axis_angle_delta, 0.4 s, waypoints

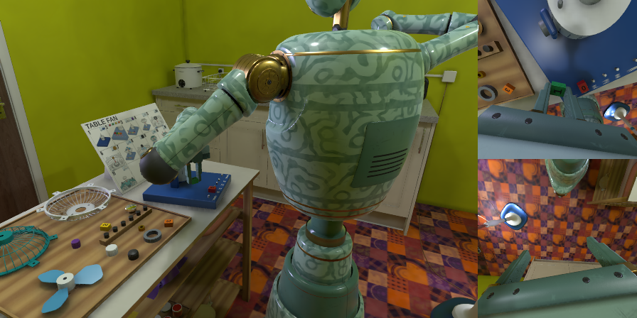R 235 -399 401, 0 0 -100, 57 82 0, 110. L 325 323 106, 0 -1 -100, 13 -99 1, 26. Base. Camera -585 618 573, 82 -42 -38, -46 -89 0

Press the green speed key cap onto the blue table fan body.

right position: 0.0 0.0 0.0; rotation: 0.96 -0.29 -0.08 0.1
left position: 2.0 -6.4 1.1; rotation: 0.00 0.00 -1.00 33.9; gripper: 0.0
base: 0.0 0.0 0.0
